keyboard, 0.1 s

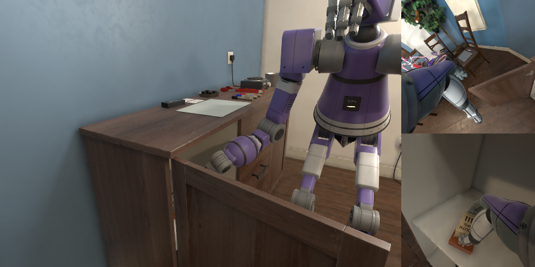R -76 554 741, -20 92 -33, -95 -10 30, 56, tips 15 13 125, 21 85 125, 4 84 125, -13 84 122. L 257 -29 470, 0 100 0, 55 0 84, 96, tips 15 12 123, 21 -106 124, 4 -106 125, -13 -107 122. Camera 1033, -1 33 95, 100 3 0

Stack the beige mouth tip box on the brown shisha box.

R> d1 f2 s1 x15
